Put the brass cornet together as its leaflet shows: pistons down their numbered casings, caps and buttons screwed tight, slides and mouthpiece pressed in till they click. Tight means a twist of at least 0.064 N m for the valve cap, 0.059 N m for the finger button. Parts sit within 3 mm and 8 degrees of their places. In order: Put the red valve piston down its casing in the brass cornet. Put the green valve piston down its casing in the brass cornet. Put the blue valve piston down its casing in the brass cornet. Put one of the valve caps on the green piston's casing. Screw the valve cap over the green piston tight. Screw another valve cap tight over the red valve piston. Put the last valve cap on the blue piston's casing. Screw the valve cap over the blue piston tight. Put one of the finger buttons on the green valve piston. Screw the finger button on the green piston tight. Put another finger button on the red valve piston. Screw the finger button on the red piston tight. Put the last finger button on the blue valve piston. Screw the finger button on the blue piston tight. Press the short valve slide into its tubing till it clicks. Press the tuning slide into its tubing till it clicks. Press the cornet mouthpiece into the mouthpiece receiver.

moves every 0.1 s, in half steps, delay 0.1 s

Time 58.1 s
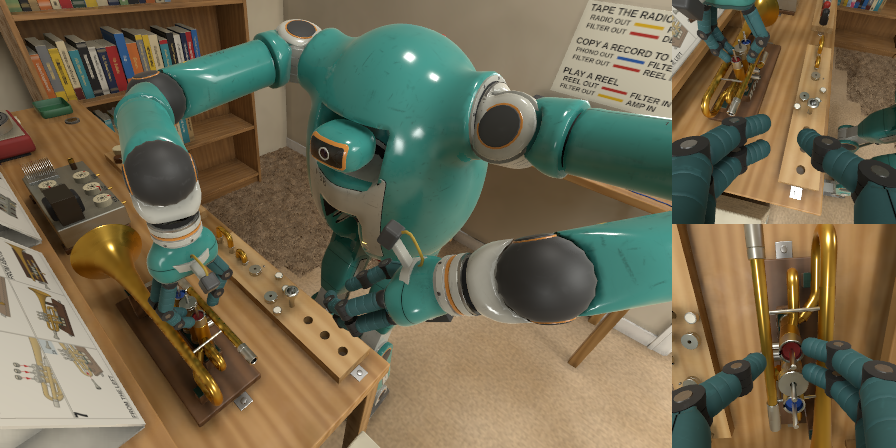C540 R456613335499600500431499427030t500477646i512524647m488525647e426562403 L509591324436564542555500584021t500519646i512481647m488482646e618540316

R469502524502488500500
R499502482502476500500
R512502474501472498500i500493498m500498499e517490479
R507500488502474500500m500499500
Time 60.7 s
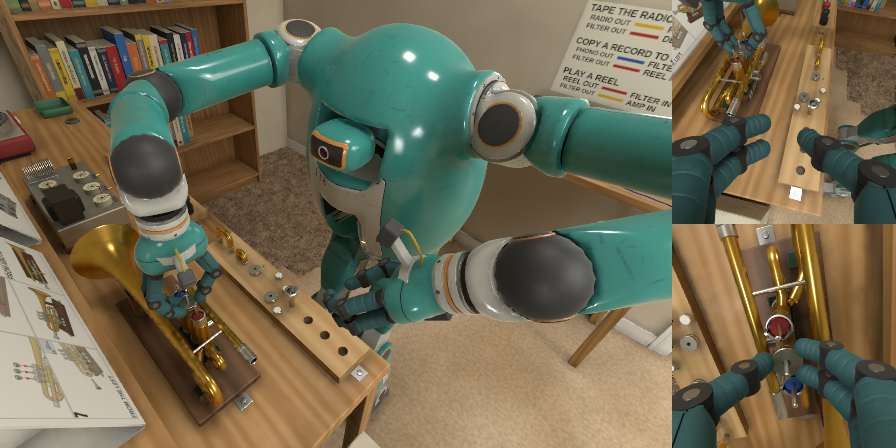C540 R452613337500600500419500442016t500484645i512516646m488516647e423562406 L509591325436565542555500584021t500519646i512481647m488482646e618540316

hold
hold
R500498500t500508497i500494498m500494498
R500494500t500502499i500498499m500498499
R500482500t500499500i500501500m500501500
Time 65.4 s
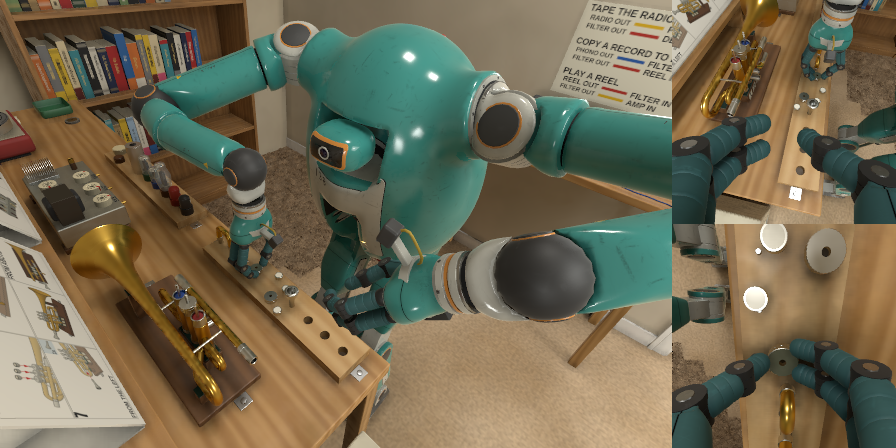C540 R467639382500600500438500422015t500480645i512513646m488513646e410578431 L509591325436565542555500584021t500519646i512481647m488482646e618540316

R498482499
R498458499
R499434496i500495498e493456489
R499420490498502500500e494448485
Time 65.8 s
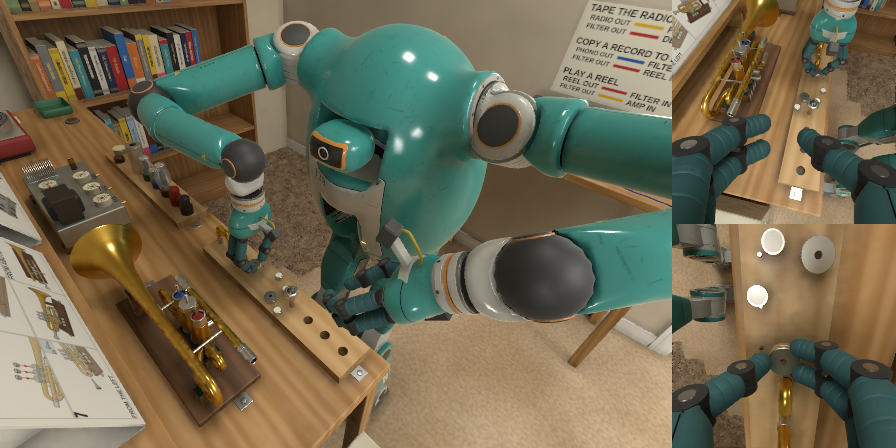C540 R467631381500600499438500422015t500481645i512513646m488514646e409573430 L509591325436565542555500584021t500519646i512481647m488482646e618540316

R499416471e500448475
R494420452500504500500
R491432432502506500500
R490446420502508500500
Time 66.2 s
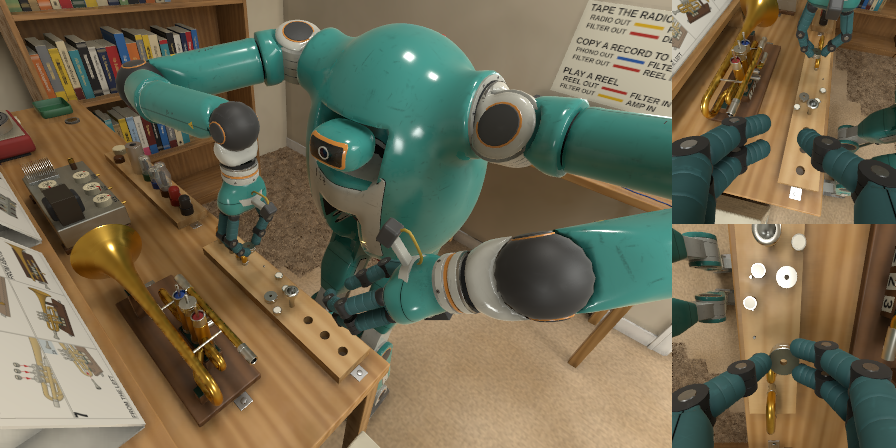C540 R466616374500600499436499423015t500481645i512513646m488514646e410565426 L509591325436565542555500584021t500519646i512481647m488482646e618540316

R489454414500508500500
R486458413500508500500
R483466409500506500500
R479476406500504500500
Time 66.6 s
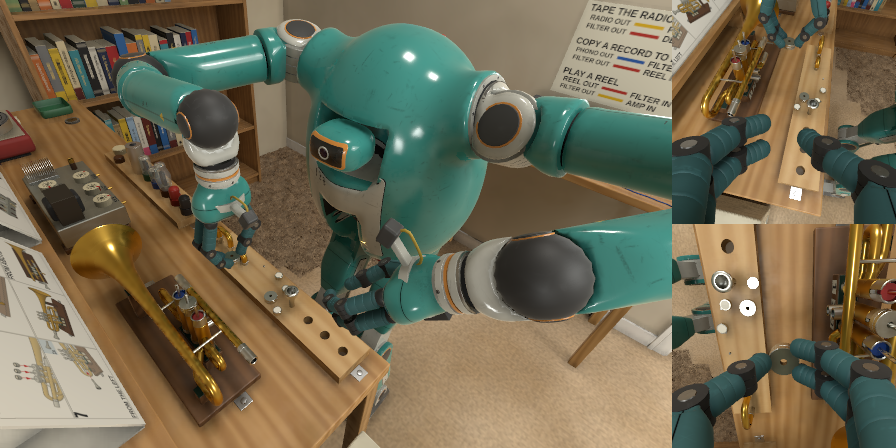C540 R463606355500600500432500427015t500481645i512513646m488514646e415558415 L509591325436565542555500584021t500519646i512481647m488482646e618540316

R476488413
R474498422
R476502438
R482504453
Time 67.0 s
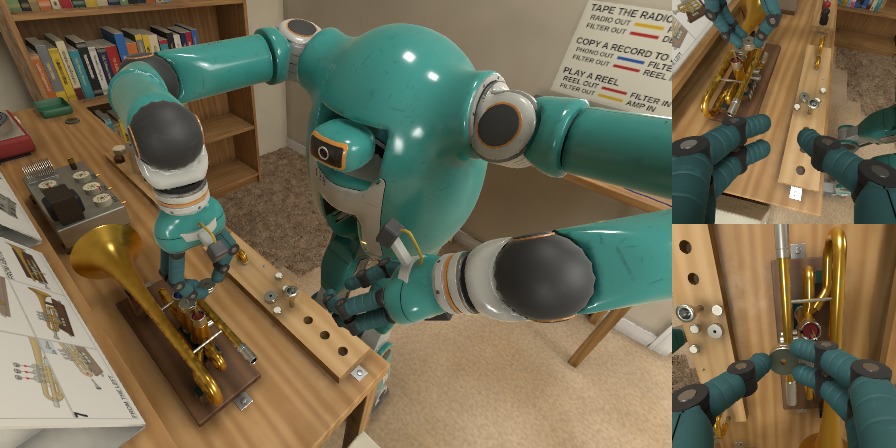C540 R458604337501600501431501428015t500481645i512513646m488514646e424555404 L509591325436565542555500584021t500519646i512481647m488482646e618540316

R490504476
R498502492
hold
R500500500
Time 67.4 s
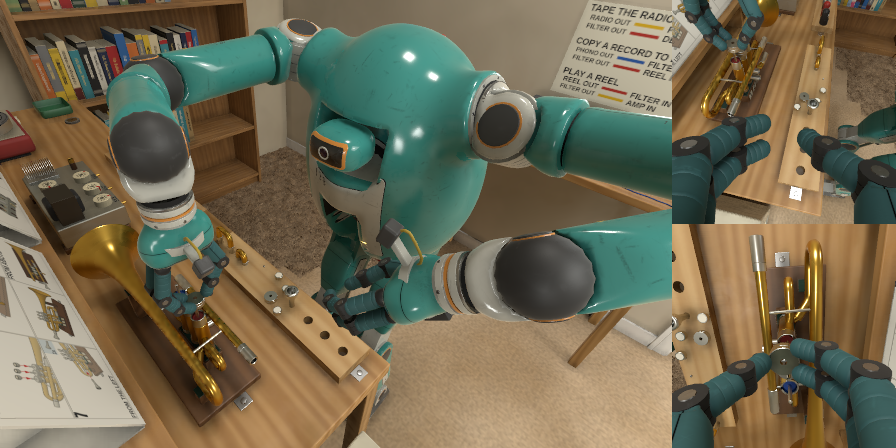C540 R457605333500600500431500428015t500481645i512513646m488514646e427555401 L509591325436565542555500584021t500519646i512481647m488482646e618540316

hold
R497502497
R495504495
R497508497
R500512498
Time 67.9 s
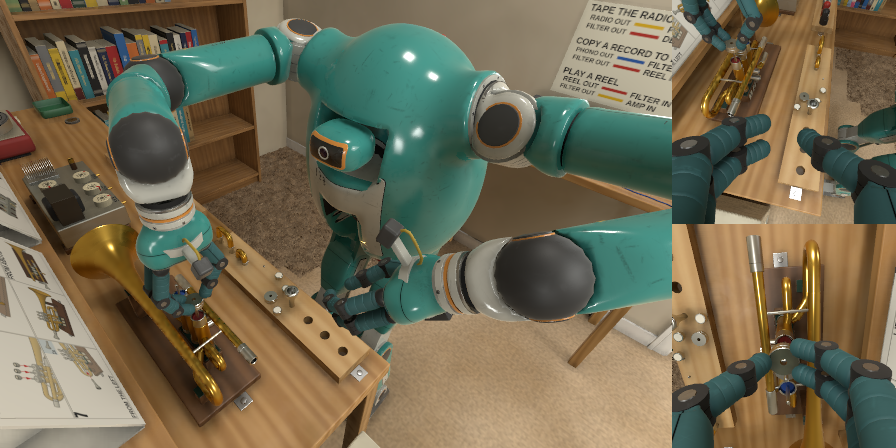C540 R456605332500600500431500428015t500481645i512513646m488514646e427555401 L509591325436565542555500584021t500519646i512481647m488482646e618540316

R500512500
R500510500
R500510502
R500510502
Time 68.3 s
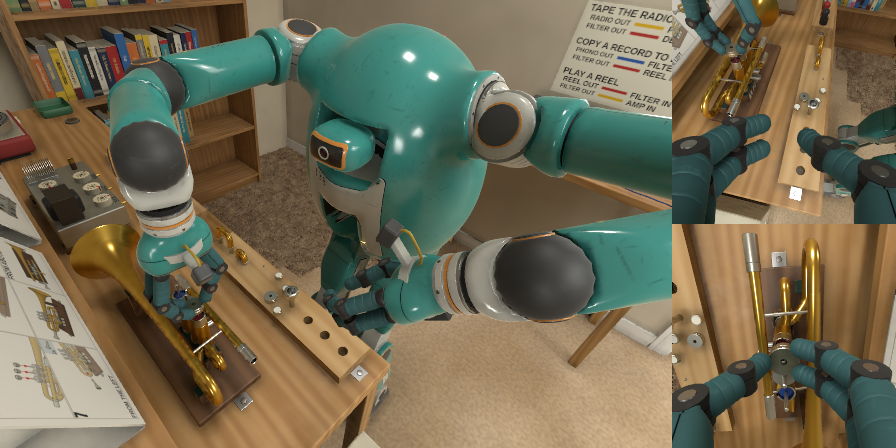C540 R456607332500600500431500428015t500481645i512513646m488514646e427556401 L509591325436565542555500584021t500519646i512481647m488482646e618540316

R500510500
R500512500
R500512500
R500510500
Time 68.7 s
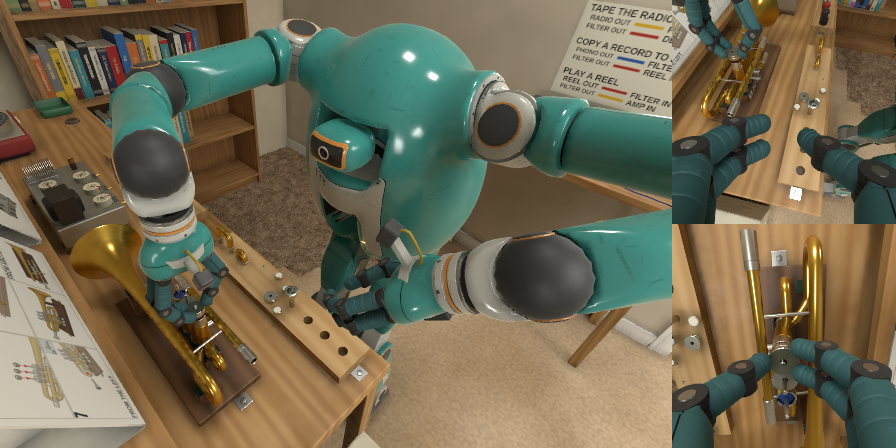C540 R456610332500600500431500428015t500481645i512513646m488514646e427558401 L509591325436565542555500584021t500519646i512481647m488482646e618540316

R500510500
R500510500
hold
hold
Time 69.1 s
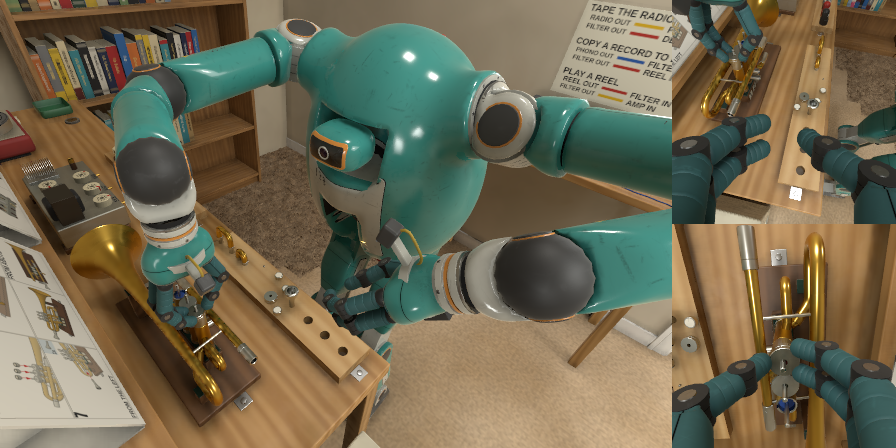C540 R456612332500600500431500428015t500482645i512513646m488514647e427559401 L509591325436565542555500584021t500519646i512481647m488482646e618540316

hold
Rt500504499i500497499m500496499
Rt500499500i500499500m500499500
Rt500498500i500501500m500501500
Rt500497500i500503500m500503500
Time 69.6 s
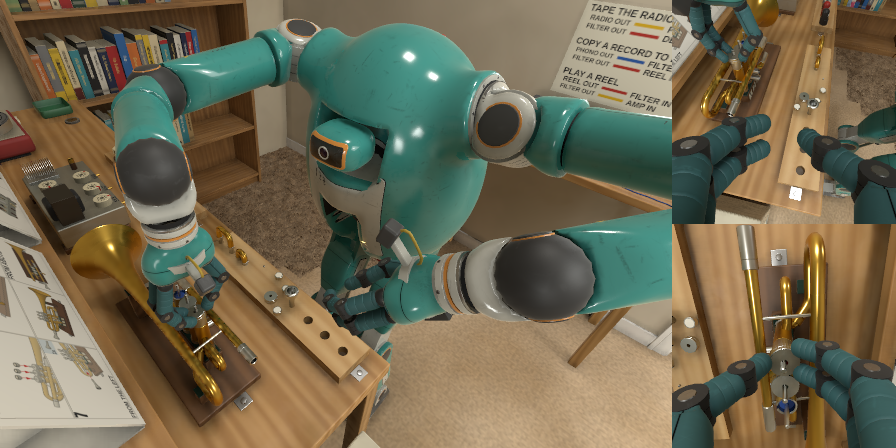C540 R456612332500600500431500428016t500481645i512514647m488515647e427559401 L509591325436565542555500584021t500519646i512481647m488482646e618540316

Rt500497500i500504500m500504500
Ri500504500m500504500
Ri500505500m500504500
Rt500501500i500504500m500504500
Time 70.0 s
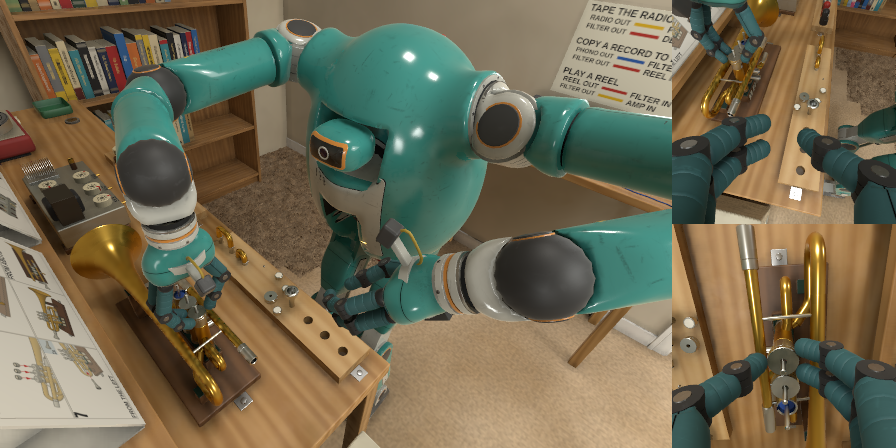C540 R456612332500600500431500428024t500477645i512518647m488518647e427559401 L509591325436565542555500584021t500519646i512481647m488482646e618540316

R488502503t500501500
R467508508i500502500e485496514
R478508493500500502500t500499500
R519504462t500501500
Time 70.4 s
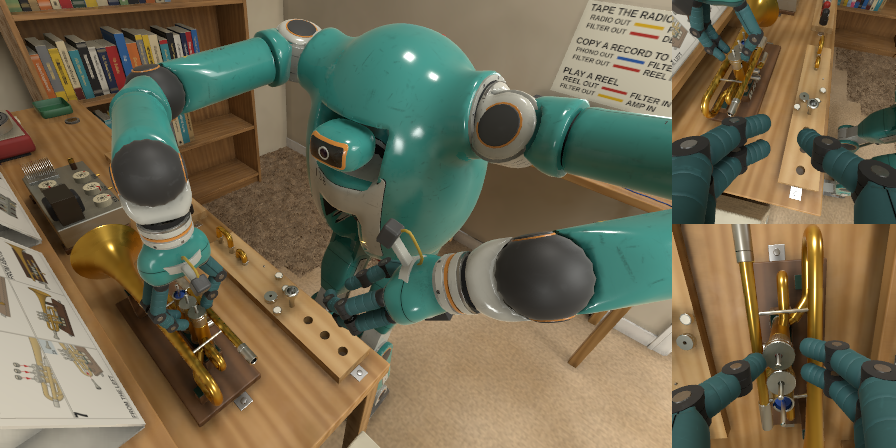C540 R453613333500600500431500428028t500476645i512521647m488521647e426559402 L509591325436565542555500584021t500519646i512481647m488482646e618540316

R554502460
R557500490498500500500t500508499
R521500534
R469500564t500501500
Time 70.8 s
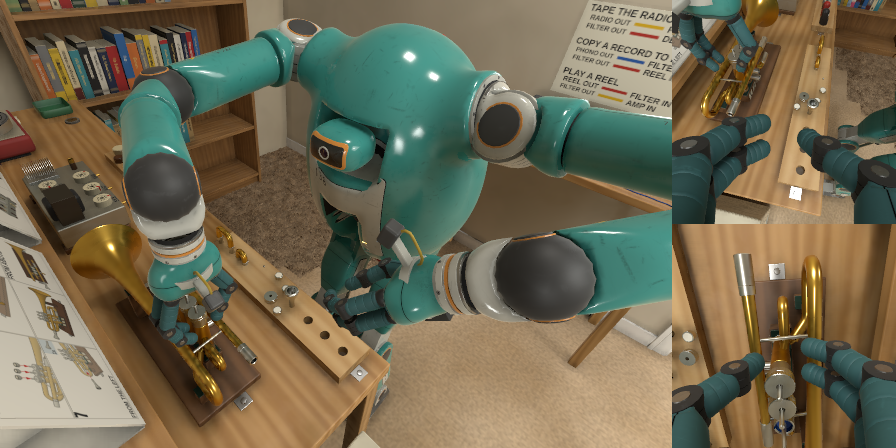C540 R461613328499600500431500427028t500476646i512522647m488522647e432559397 L509591324436564542555500584021t500519646i512481647m488482646e618540316

R440500550
R446502505m500493498
R483502465i500495499
R530500441
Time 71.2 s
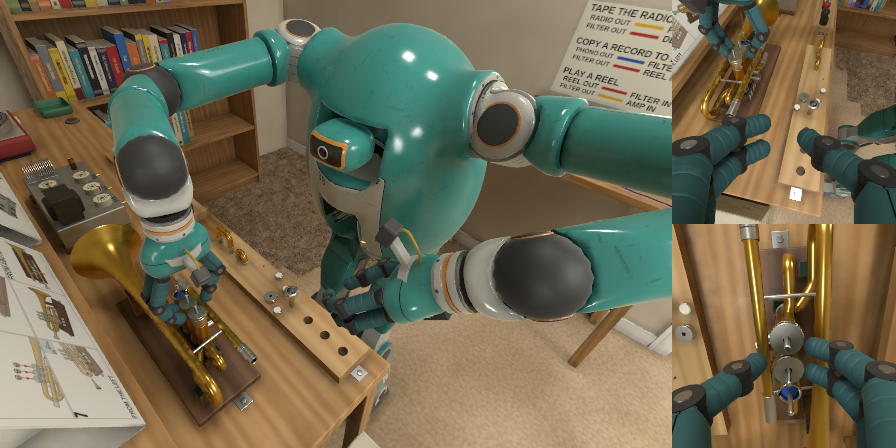C540 R452613335500600499431499428028t500478646i512523647m488523647e424560405 L509591325436565542555500584021t500519646i512481647m488482646e618540316

R555500455i500499500m500500501
R554498493t500507498m500501500e518494483
R519500536e478496518
R468500562
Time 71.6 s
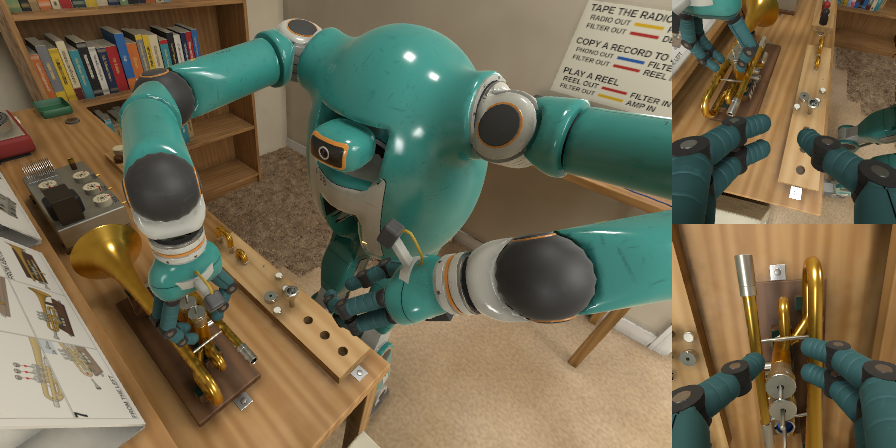C540 R461613328500600500431500427028t500477646i512522647m488521647e432559397 L509591324436564542555500584021t500519646i512481647m488482646e618540316

R440502548m500496499
R446502505m500493499
R483502465t500499500
R530498439m500498500
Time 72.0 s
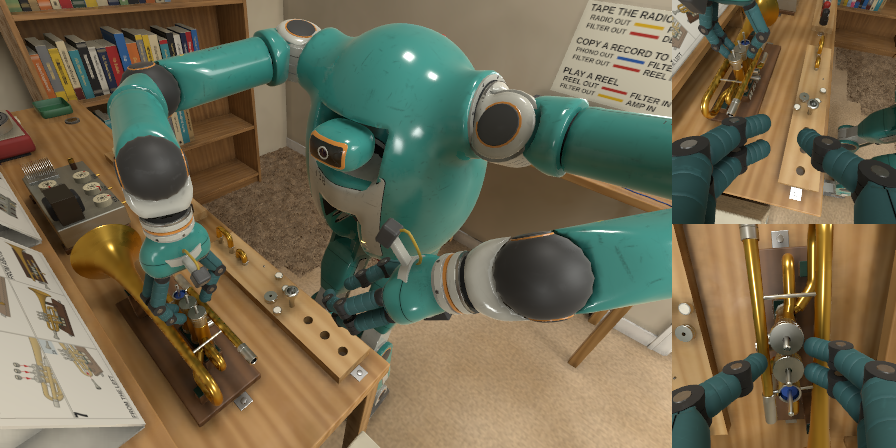C540 R452614335500600500431500428028t500478645i512523647m488523647e424559405 L509591325436565542555500584021t500519646i512481647m488482646e618540316

R555500455
R554500493t500508499m500501500
R519502536t500504500
R469500564t500501500
